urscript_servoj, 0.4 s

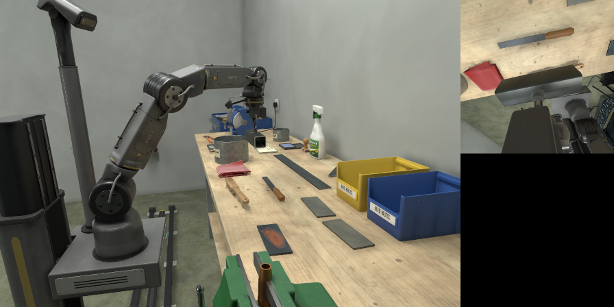R joints -2 27 34 68 -15 89 32, 528 213 226, 0 0 -100, 4 -100 0, 0. Torso joints 422. Base. Camera 300 -863 425, 12 96 -24, 99 -13 -4
servoj([-0.0377, 0.4634, 0.6004, 1.1937, -0.2545, 1.5600, 0.5537])
rq_move(255)
set_torso([0.422])
set_base([0.000, 0.000, 0.0000])

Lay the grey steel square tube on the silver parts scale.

servoj([-0.0402, 0.4627, 0.6007, 1.1906, -0.2556, 1.5637, 0.5558])
set_base([-0.003, 0.088, 0.0010])
